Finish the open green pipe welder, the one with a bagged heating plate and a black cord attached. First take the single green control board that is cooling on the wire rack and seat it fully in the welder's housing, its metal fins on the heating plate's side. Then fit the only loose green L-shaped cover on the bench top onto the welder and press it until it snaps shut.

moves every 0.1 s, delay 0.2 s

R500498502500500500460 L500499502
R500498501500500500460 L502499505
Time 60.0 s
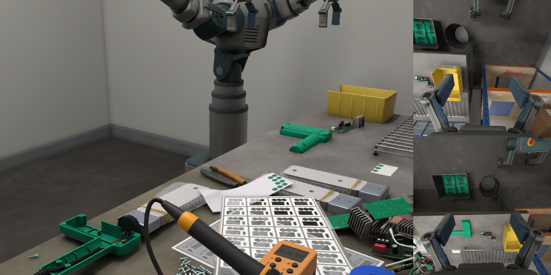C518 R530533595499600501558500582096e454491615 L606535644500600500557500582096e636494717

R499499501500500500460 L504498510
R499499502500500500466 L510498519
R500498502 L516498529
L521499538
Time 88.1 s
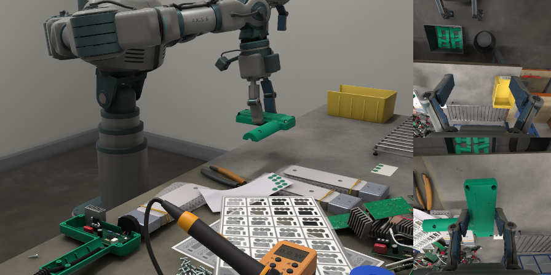C518 R535570497514598490557500582047e454523476 L553535595500600500557500582096e563507669

R464497458e462503489
R464498458e463505491
R464500458499500501500e465503494
R464501458
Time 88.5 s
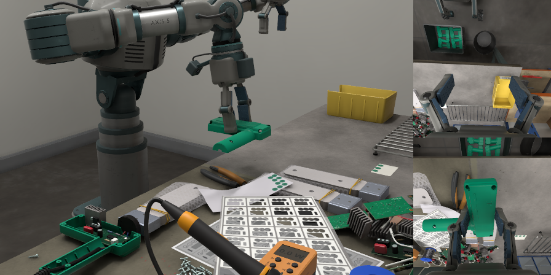C518 R519569478513599490556501583047e436523469 L553535595500600500557500582096e563507669

R464500459499499501500
R464502459499499501500
R465502459
R465503460499500501500
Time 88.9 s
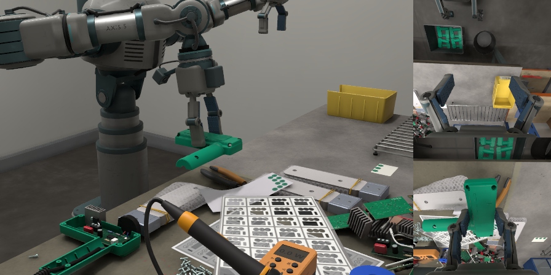C518 R505570462513599489555502583047e419525467 L553535595500600500557500582096e563506669

R465503459498500501500
R465502459
R465503461499499500500e483501502
R467503463499499501500e487500502
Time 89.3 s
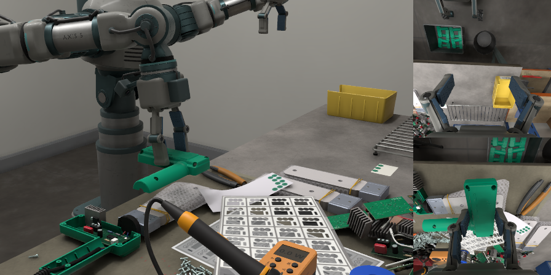C518 R490572443512599489554503584047e406528467 L553535595500600500557500582096e563506669

R472502468e491502502
R478501476e495501501
R485500485
R492499491
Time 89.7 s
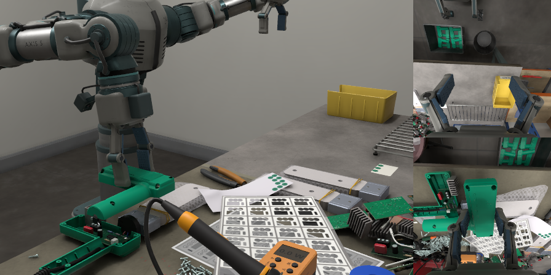C518 R475574425511599489553503584047e398529468 L553535594500600500557500582096e563507669

R497498496499500500500
hold
hold
hold
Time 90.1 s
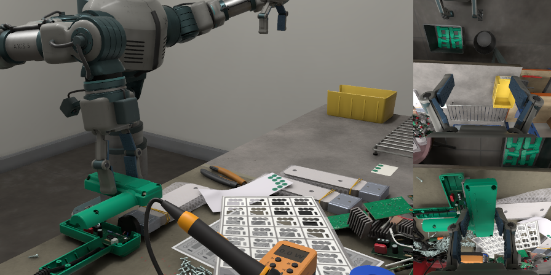C518 R471575421511599488553504584047e397529469 L553535594500600500557500582096e563507669

hold
hold
R500498502
R501498503
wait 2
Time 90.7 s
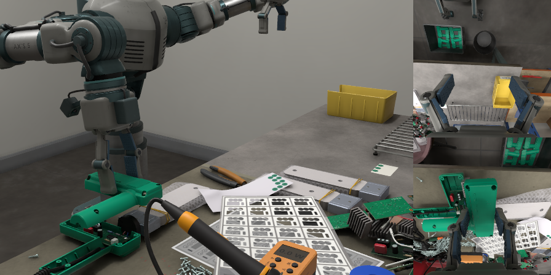C518 R471575421511599488553504584047e397529469 L553535594500600500557500582096e563507669

hold
R496497496
R492497488
R487497479499500501500
R484498473
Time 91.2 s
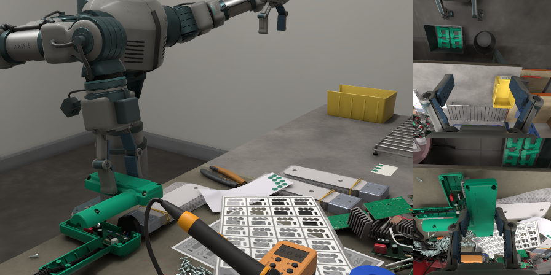C518 R471575420511599488553504584047e397529469 L553535594500600500557500582096e563507669

R486503476
R490509484
R495511493
R498511499
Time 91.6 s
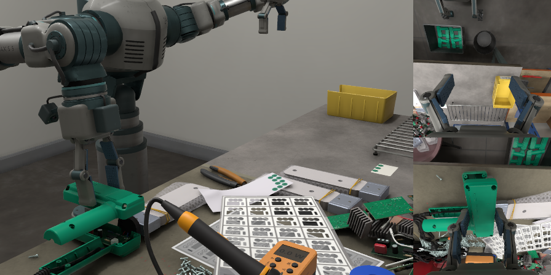C518 R465576410511599488553504585047e398529468 L553535594500600500557500582096e563507669

R500510502
R501507503
R500505502
R500505502
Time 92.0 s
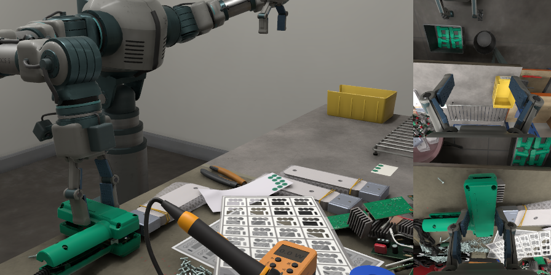C518 R464582408511599487553505584047e398531468 L553535594500600500557500582096e563507669

R500504502
R500505501
R500505501
hold
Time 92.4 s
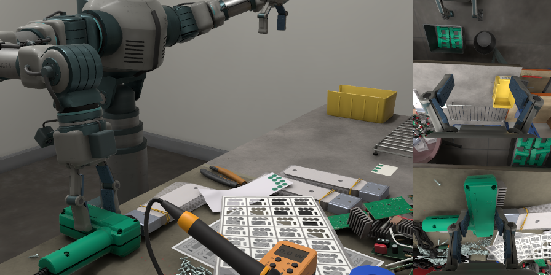C518 R464584408511599487553505584047e398532468 L553535595500600500557500582096e563507669

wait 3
R499504501
R500503501
R500502502
hold
R501502501
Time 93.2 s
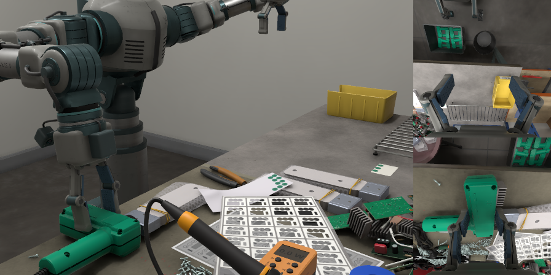C518 R464584408511599488553505584047e399532468 L553535595500600500557500582096e563507669

R500500500
R499500500
R499501500499500500500
R500498501500500500500
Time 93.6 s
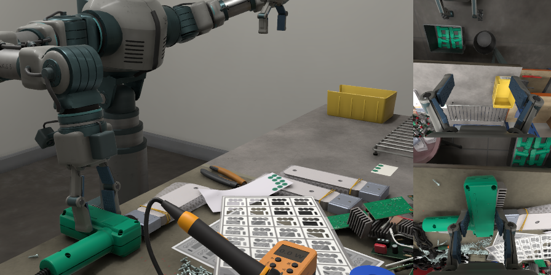C518 R464584408511599488553505585047e398532468 L553535595500600500557500582096e563507669

hold
hold
hold
hold
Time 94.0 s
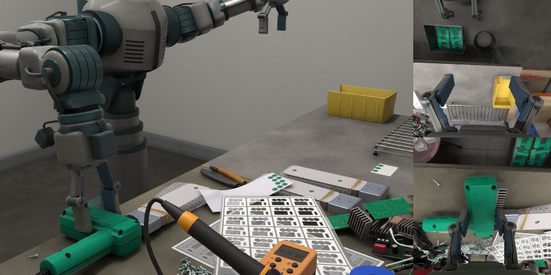C518 R464584408511599488553505585047e398532468 L553535594500600500557500582096e563507669

R500500501
R500501501
R500502501
hold
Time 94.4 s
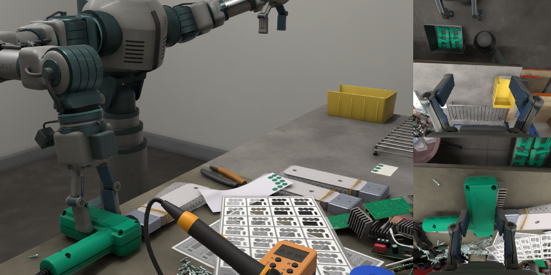C518 R464584408511599488553505585047e398532468 L553535594500600500557500582096e563507669

hold
R500498501
hold
hold
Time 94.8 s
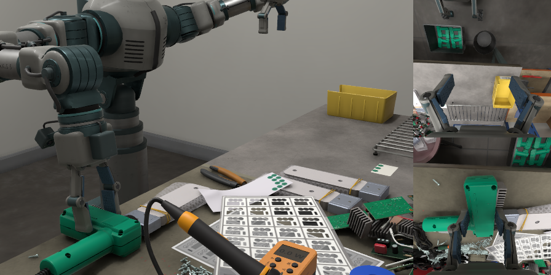C518 R464584408511599488553505585047e399532468 L553535595500600500557500582096e563507669

hold
R500499501500500500510
R500499501500500500509
hold
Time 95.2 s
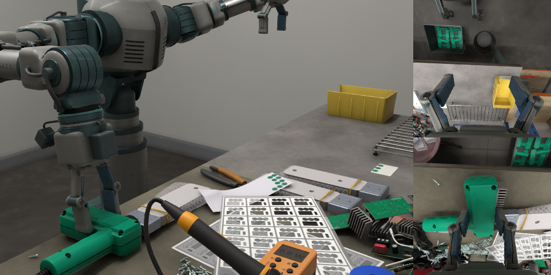C518 R464584408511599488553505585047e398532468 L553535594500600500557500582096e563507669

hold
R499497502
R499493502
R500487503
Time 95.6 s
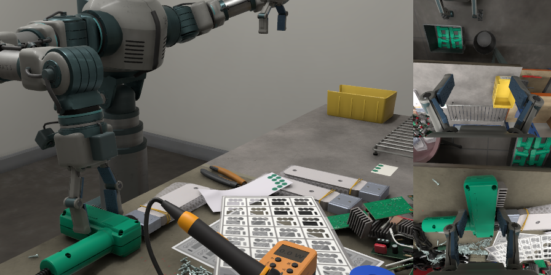C518 R464584408511599488553505585056e399532468 L553535594500600500557500582096e563507669

R500475505
R500463509
R499458517
R498460523
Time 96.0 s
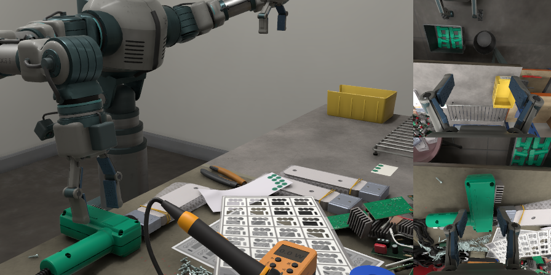C518 R464581408511599488553504585056e398531468 L553535594500600500557500582096e563507669

R497466522
R497473519
R498482514
R499489509
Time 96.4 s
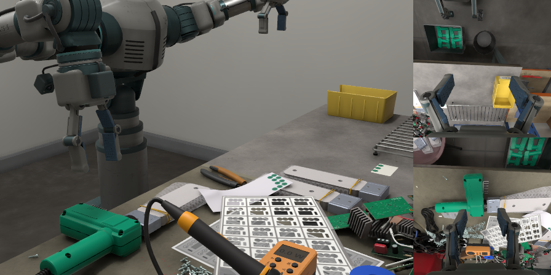C518 R464564416511599487553505585056e394528469 L553535594500600500557500582096e563507669

R499494505
R500497502500500500500
hold
hold
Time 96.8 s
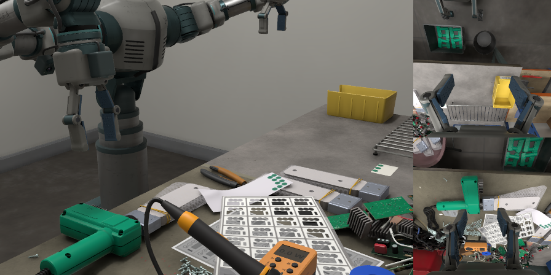C518 R463557420511599488553505585056e393527470 L553535594500600500557500582096e563507669

hold
hold
hold
hold
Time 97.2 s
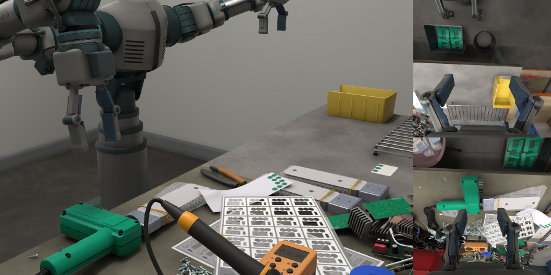C518 R463558420511599488553505585056e393527470 L553535594500600500557500582096e563507669

hold
hold
hold
hold
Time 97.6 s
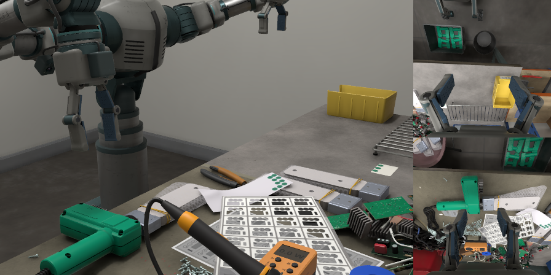C518 R463558420511599488553505585056e393527470 L553535594500600500557500582096e563507669

hold
hold
hold
hold
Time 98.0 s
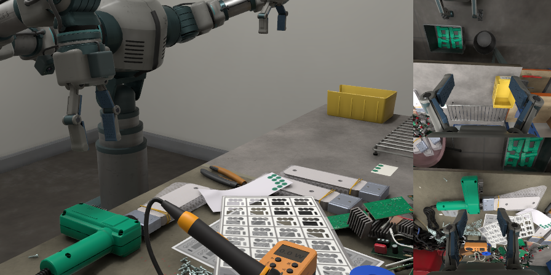C518 R463558420511599488553505585056e393527470 L553535594500600500557500582096e563507669

hold
hold
hold
hold
